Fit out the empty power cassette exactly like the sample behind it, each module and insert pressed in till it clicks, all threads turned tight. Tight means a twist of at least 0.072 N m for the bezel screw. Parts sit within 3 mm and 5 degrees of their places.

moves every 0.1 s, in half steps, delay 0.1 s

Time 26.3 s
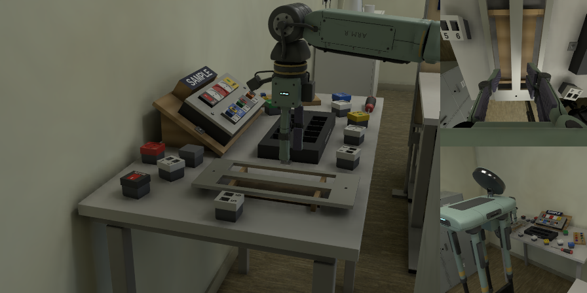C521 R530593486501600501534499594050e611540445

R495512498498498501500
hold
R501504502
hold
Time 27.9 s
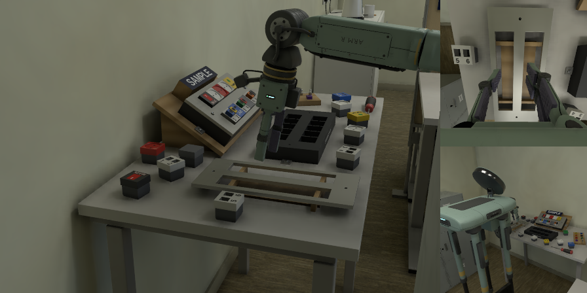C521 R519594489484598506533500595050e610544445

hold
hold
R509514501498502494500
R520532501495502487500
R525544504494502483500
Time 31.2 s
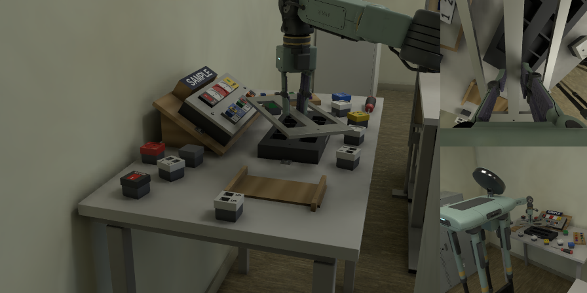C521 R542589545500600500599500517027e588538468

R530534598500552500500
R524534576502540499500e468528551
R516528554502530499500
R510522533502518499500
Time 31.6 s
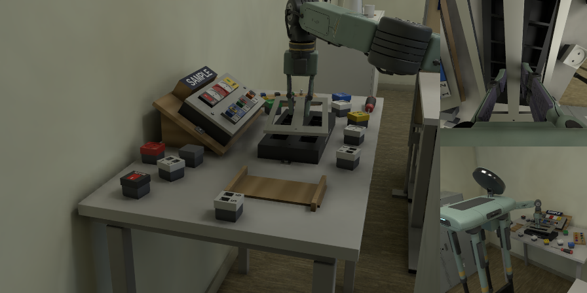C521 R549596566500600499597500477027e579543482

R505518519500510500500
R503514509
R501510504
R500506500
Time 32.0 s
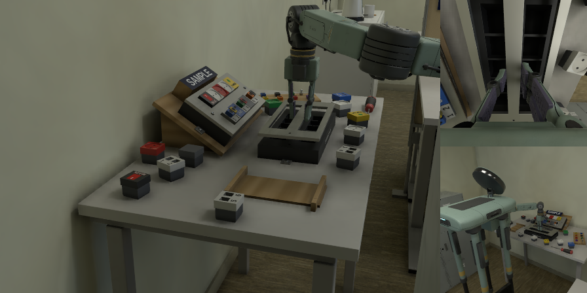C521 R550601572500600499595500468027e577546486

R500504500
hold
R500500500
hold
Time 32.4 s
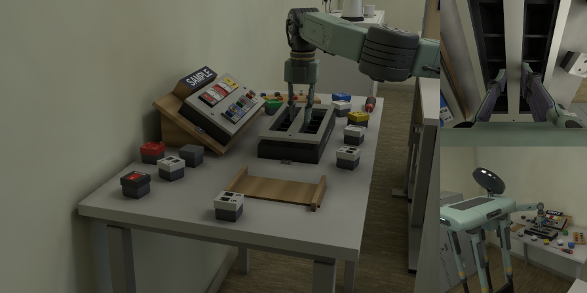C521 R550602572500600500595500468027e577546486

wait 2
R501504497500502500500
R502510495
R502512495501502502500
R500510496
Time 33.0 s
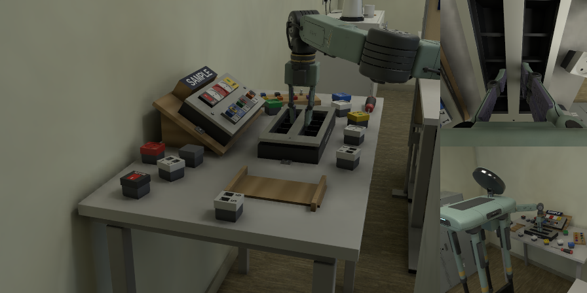C521 R550604571500600500594500467027e577547485

R501506497
R502504499
hold
R500500500
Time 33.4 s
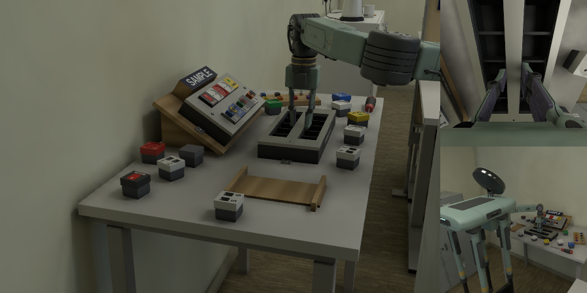C521 R551606571500600500594500467027e577548484

hold
hold
R500500500500500500510
hold
R500498500
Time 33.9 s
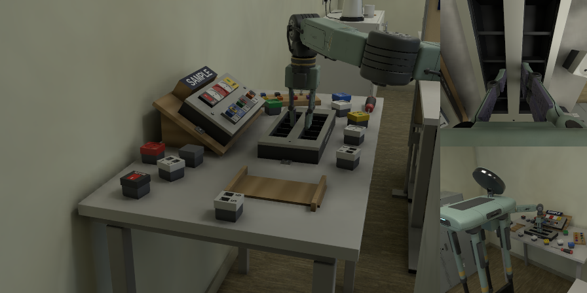C521 R551606571500600500594500467029e577548484

hold
hold
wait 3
R502488499500502500523
R508474499
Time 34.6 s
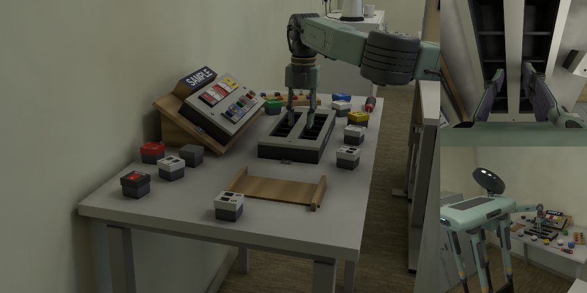C521 R551606571500600500594500467037e577548484

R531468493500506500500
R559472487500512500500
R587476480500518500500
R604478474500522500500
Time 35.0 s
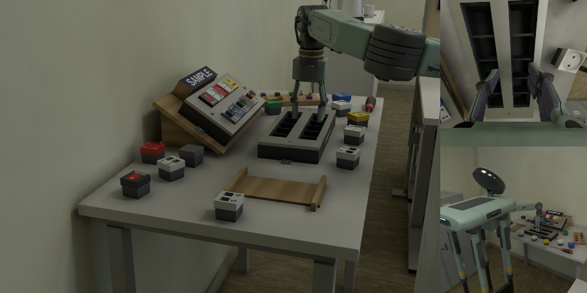C521 R557600569500600500593500462060e579545482

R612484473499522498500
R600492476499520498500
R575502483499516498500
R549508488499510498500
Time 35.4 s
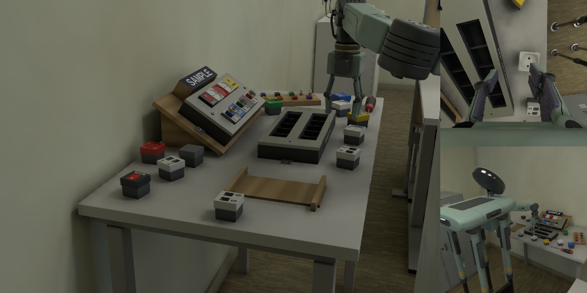C521 R579596564499600500586501448060e583543474

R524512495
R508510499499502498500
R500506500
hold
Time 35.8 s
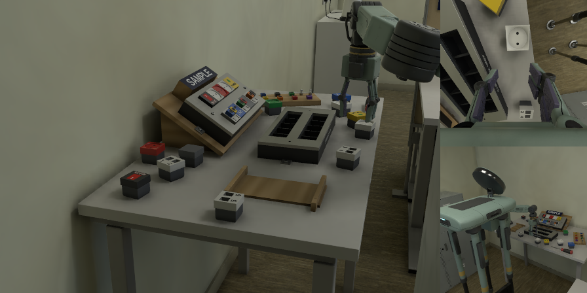C521 R586598563499600500583501444060e584543472

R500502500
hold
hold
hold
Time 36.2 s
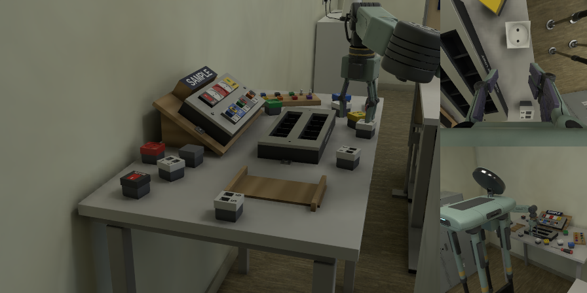C521 R586599563499600500583500444060e584544472

R511492513
R526486529500498500500
R541488547500496500500
R548494555502496499500
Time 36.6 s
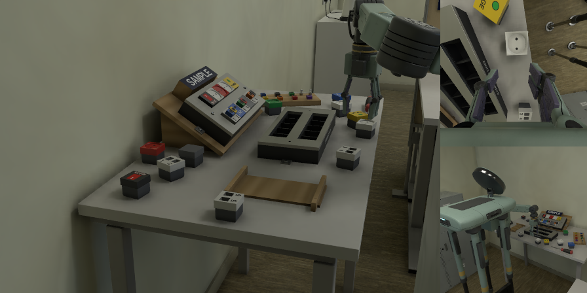C521 R589597566499600500584500445060e582542475

R541502547502496499500
R526508529
R512510515
R504508505499500498500
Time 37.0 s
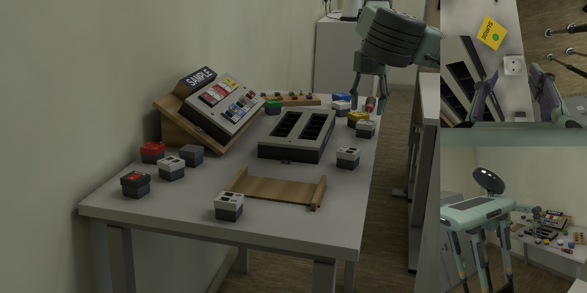C521 R597598575500600500585501447060e578539486

hold
R500502500500500500500
hold
hold
R500520500
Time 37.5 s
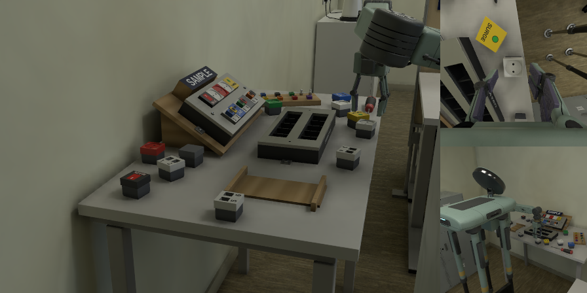C521 R597599575500600500585500447060e578539487

R500536500500498500500e494524500
R500538500
R500528500500498500473
R500514500
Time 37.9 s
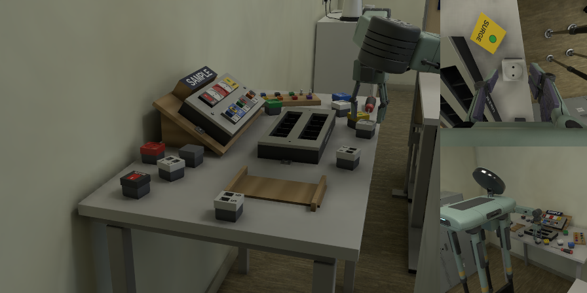C521 R597604575500600500585500448060e577543487

R498504501500502500500
hold
hold
hold
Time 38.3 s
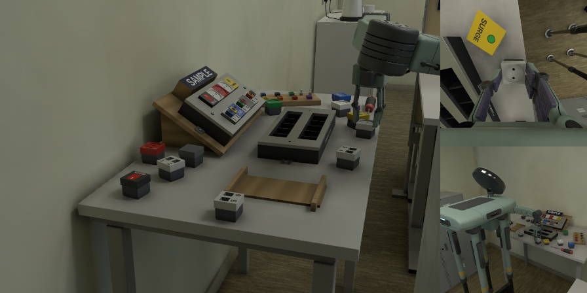C521 R597606575500600500585500447045e577544487

hold
hold
R500476500
R497454499
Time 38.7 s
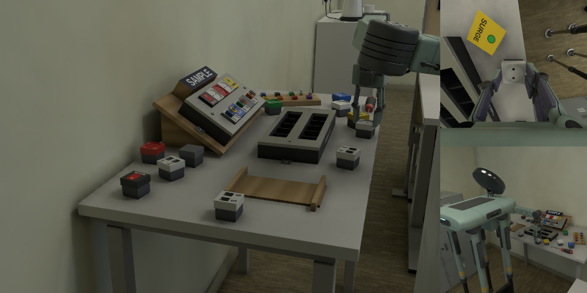C521 R596606575500600500585500447044e577544487

R488450496500498500500
R469458492500496500500
R435464486500492500500
R403468481500490500500
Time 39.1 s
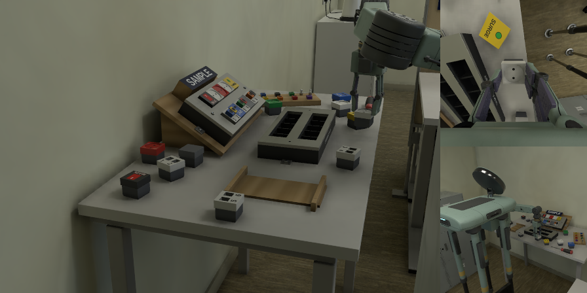C521 R593597575500600500586500449044e578540485

R384472475500488500500
R372476473500486500500
R372482473501486502500
R372488473499488503500
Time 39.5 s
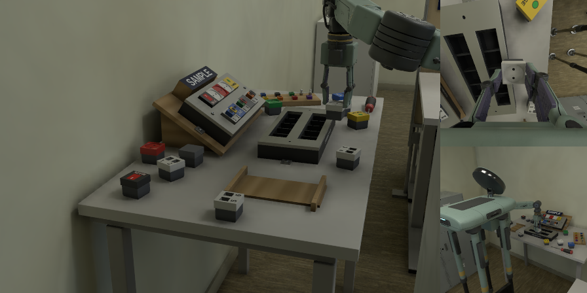C521 R570591570501600501590499456044e580540480

R381494474499488503500
R396500479499488503500
R422508484499492503500
R449512489499496503500
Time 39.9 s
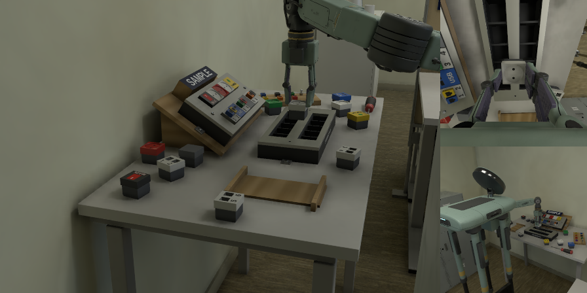C521 R545589564501600500593499465044e580541482

R473514495
R489514500501498502500
R498510501
R500506500
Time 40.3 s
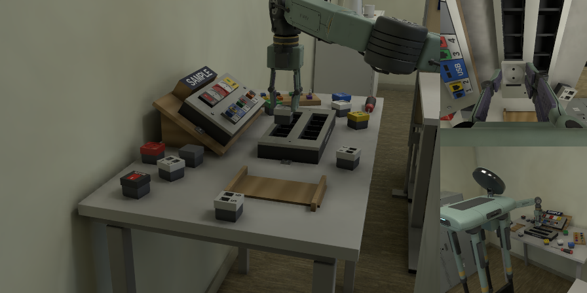C521 R538592563500600500594500467044e579542483

hold
R500502500
hold
hold
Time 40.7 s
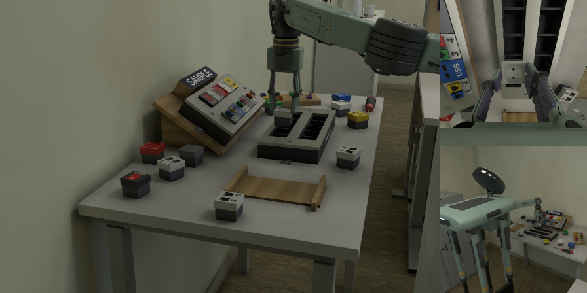C521 R538592563500600500594500467044e579543483

hold
R501512502
R503526501
R502536499
R499538498
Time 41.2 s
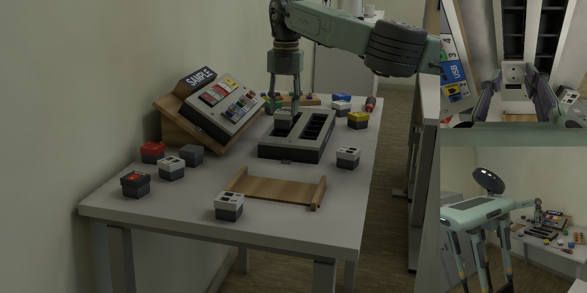C521 R538595563500600500594500467044e578544483

R500538500
R501538502
R500534500
R500526500
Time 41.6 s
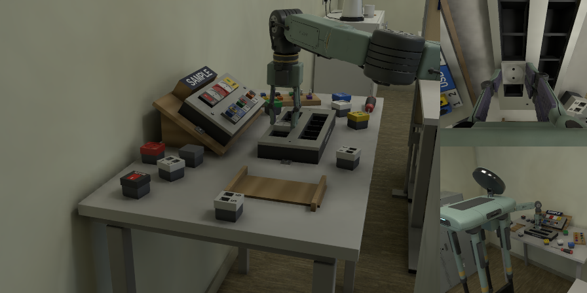C521 R538603563500600500594500467044e578548482

R500526500
R500526500
hold
hold
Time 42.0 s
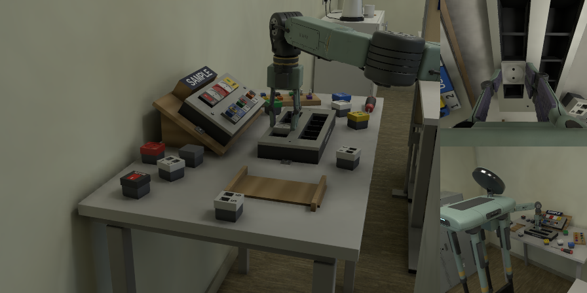C521 R538604563500600500594500467044e578548482

R500510500
R500498500
R500494500
hold
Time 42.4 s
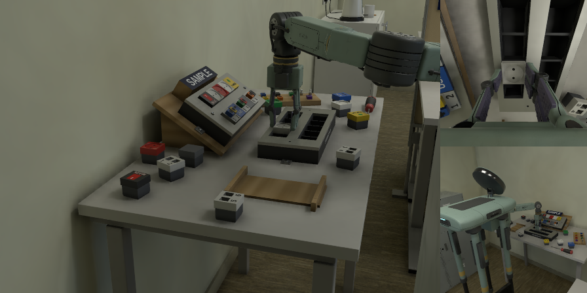C521 R538604563500600500594500467044e578548482

hold
R500496500500500500510
R500498500
hold
hold
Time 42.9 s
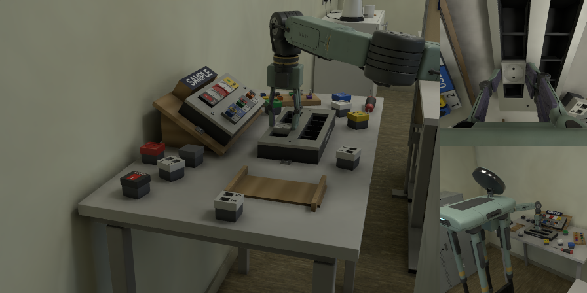C521 R538603563499600500594501467052e578548482

hold
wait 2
R500502500
hold
hold
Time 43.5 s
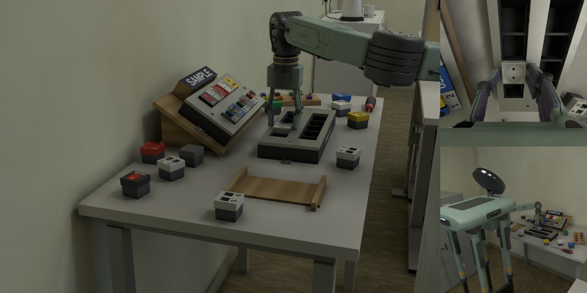C521 R538604563500600500594500467054e578548482

hold
R503484497500502500506
R509468490
R527462469500506500500
R547470442500510500500
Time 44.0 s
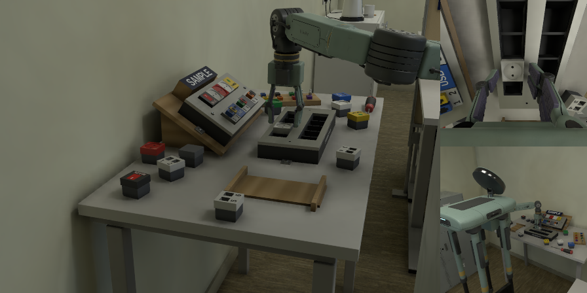C521 R539600562500600500594500466060e579546481

R564476419500514500500e550496417
R575482408499516498500e560506409
R581490402499518498500
R580496404499516498500
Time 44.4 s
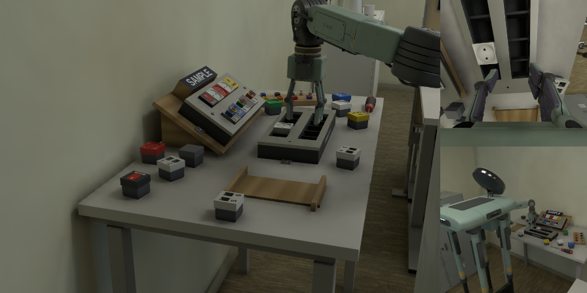C521 R551595547499600500591501457060e589545465

R578502405499516498500
R568508415499516498500
R553516435499512496500
R533520462499506496500
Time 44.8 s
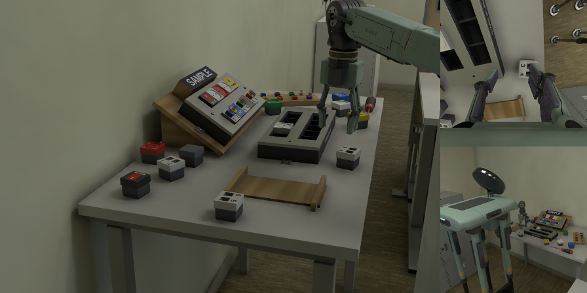C521 R567595527499600501585501447060e607548446

R515518482
R504512494499502498500
R500506500
R500504500
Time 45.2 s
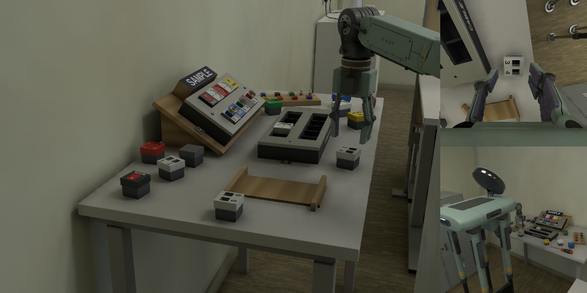C521 R572598522500600500583500444060e612551442

hold
hold
hold
R500518500
